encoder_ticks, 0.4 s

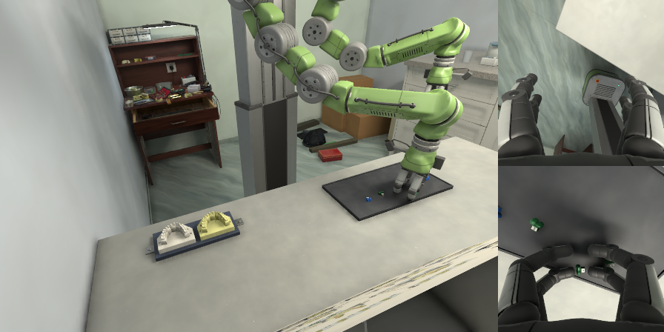R joints -19 29 10 51 142 116 59, 556 -28 7, -7 -1 -100, -20 98 0, 19, tips 18 -18 131, 18 17 131, -18 17 131, -18 -17 131. L joints 30 -27 71 66 56 -142 129, 399 381 122, 0 0 -100, 23 -97 0, 126, tips 18 74 147, 18 -74 147, -18 -74 147, -18 74 147. Torso joints 822. Base. Camera 843 -742 504, -73 47 -50, 57 81 -7
1829,2382,2160,2630,3664,3367,2721,19,18,-18,131,18,17,131,-18,17,131,-18,-17,131,2388,1740,2860,2797,2680,430,3515,126,18,74,147,18,-74,147,-18,-74,147,-18,74,147,822,0,0,2048

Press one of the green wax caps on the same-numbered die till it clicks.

1829,2385,2156,2627,3668,3360,2724,13,18,-12,131,18,12,131,-18,12,130,-18,-12,130,2388,1741,2859,2797,2680,430,3515,126,18,74,147,18,-74,147,-18,-74,147,-18,74,147,822,0,0,2048
